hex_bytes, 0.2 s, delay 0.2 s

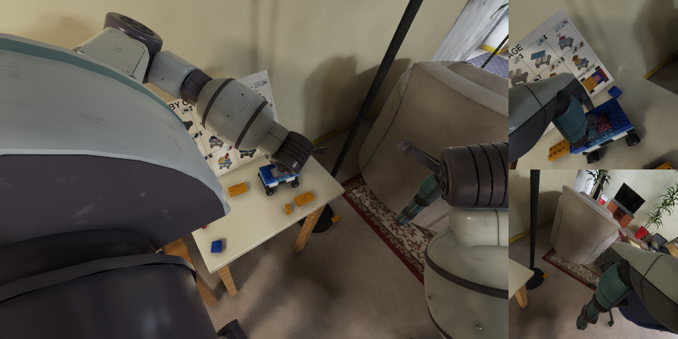R 382 459 247, 0 100 0, 85 0 52, 119, tips 21 -14 152, 30 130 154, 6 130 155. L 76 640 495, 2 100 5, 35 4 -93, 2, tips 24 -42 131, 27 -73 135, 9 -55 78. Base. Head 58 53. Camera 1458, 0 80 60, 100 0 0

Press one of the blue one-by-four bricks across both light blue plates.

80080080080080080000080080080080080080080080080080580A7F0800800800FFF800800800800800800800800800800800800800800
